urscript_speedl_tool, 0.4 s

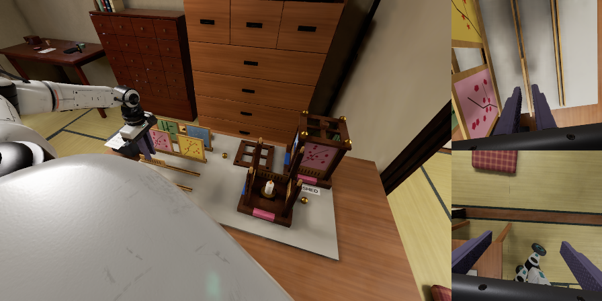R 632 122 -268, 0 100 0, -38 0 -92, 128. L -311 550 536, 1 100 0, -31 1 -95, 20. Base. Head 46 45. Camera 623, 0 70 71, 100 0 0

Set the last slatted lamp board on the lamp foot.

speedl(in_tool([0.000, 0.000, 0.000, 0.00, 0.00, 0.00]), a=5) # right
rq_move(0) # right
speedl(in_tool([0.000, 0.003, 0.049, 0.00, 0.00, 0.00]), a=5) # left
rq_move(216) # left
set_base([0.000, 0.000, 0.000])
set_head([0.00, 0.00])
